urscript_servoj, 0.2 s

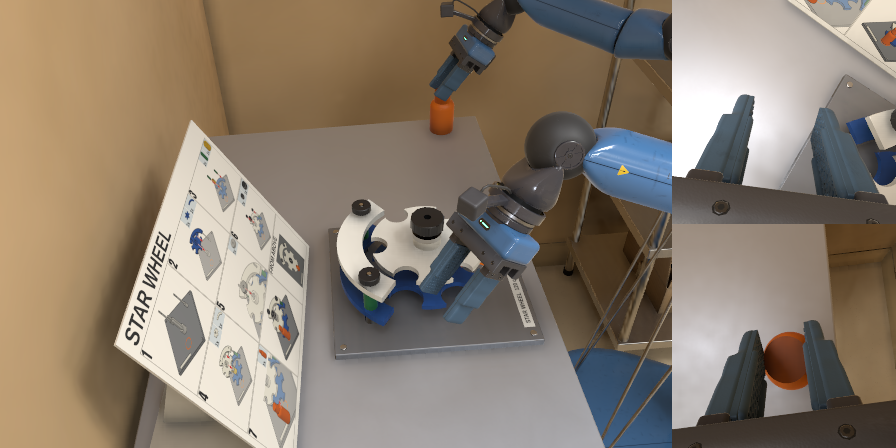R joints 45 -8 104 29 -73 128, 429 -421 949, 60 5 -80, 8 -100 -1, 30. L joints -10 -3 111 -19 -75 -148, 534 209 1017, 58 22 -79, 38 -92 2, 44. Torso joints 829. Base. Camera 656 755 1611, 0 -76 -65, -100 5 -7
servoj([0.7902, -0.1400, 1.8234, 0.5054, -1.2751, 2.2312]) # right
rq_move(173) # right
servoj([-0.1709, -0.0534, 1.9408, -0.3341, -1.3103, -2.5785]) # left
rq_move(136) # left
set_torso([0.829])
set_base([0.000, 0.000, 0.0000])

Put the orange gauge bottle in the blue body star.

servoj([0.7893, -0.1390, 1.8226, 0.5047, -1.2748, 2.2322]) # right
rq_move(252) # right
servoj([-0.1656, -0.0803, 1.9543, -0.3507, -1.2660, -2.6095]) # left
